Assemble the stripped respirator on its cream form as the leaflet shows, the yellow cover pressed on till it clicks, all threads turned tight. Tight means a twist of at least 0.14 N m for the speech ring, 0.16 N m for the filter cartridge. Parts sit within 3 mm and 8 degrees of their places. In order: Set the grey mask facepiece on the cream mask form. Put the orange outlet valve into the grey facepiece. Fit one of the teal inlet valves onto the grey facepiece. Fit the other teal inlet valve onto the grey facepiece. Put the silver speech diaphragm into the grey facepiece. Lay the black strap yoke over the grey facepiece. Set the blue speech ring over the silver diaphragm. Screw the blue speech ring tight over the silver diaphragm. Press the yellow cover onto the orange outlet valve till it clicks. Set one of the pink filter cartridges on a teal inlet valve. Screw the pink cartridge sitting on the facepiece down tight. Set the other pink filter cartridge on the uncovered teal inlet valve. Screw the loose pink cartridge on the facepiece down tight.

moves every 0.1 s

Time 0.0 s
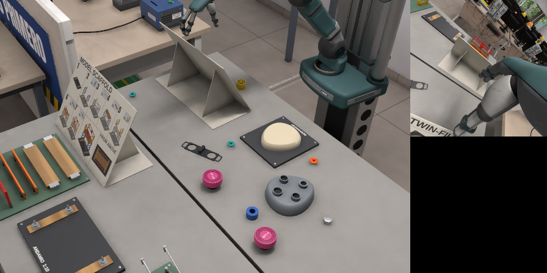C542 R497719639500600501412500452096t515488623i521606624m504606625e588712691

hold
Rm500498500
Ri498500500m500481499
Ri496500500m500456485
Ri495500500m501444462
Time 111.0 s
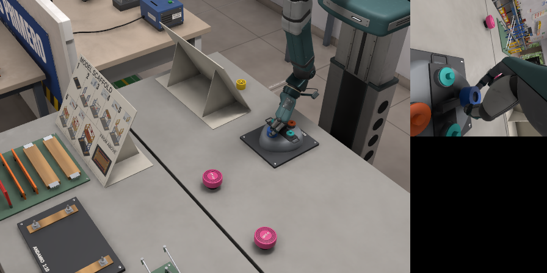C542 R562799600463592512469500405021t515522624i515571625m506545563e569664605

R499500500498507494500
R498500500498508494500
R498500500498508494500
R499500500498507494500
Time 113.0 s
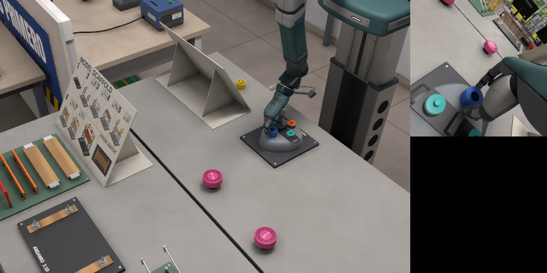C542 R562799600501600500425501434024t515520624i515574625m506545563e566660610

Rt500482500i500517500m500499505
Rt501474499i500520500m500498507
Rt501472498i500515500m500499509
Rt501471497m500500506
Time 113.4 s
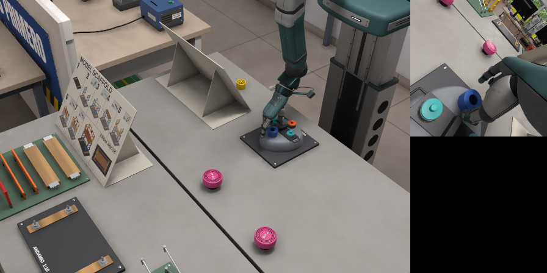C542 R560798599500600500425500434042t515511625i515594625m506543571e566659610

Rt502471496m500501504
R505502505t502470495
Rt502469494
Rt502468493m500500501
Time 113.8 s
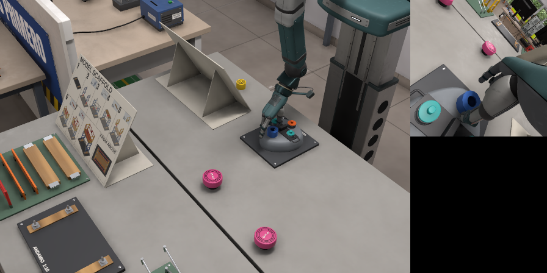C542 R560798599500600499425500434046t515508626i515594625m506544574e566659610

R507502506t502467492
R508501506t502465491
R508497506t502464490
R508494507502499498500t503466490
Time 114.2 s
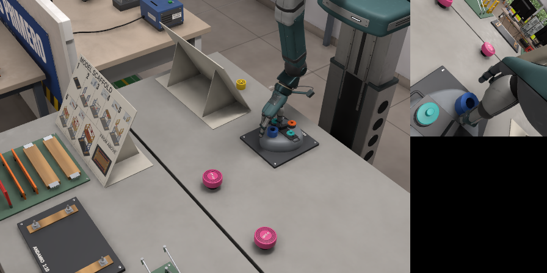C542 R559797599500600499425499434049t515505626i515594625m506544574e566658610

R510493508507496496500t503469491
R511493509512492494500t503472491
R512493510517487491500t503477493
R508492508520483489500t501497498
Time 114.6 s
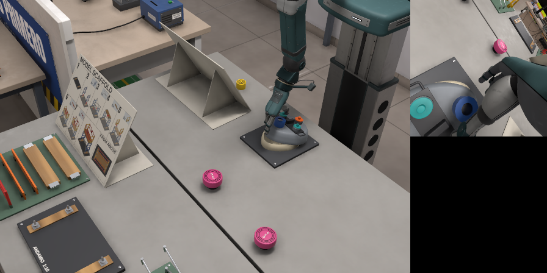C542 R564793603508598520437521426075t518479619i515594626m506544574e568649610

R506491506522480487500t498514504
R506491506521478485500t497518505
R507490506520479485500t498514503
R506491506517477485500
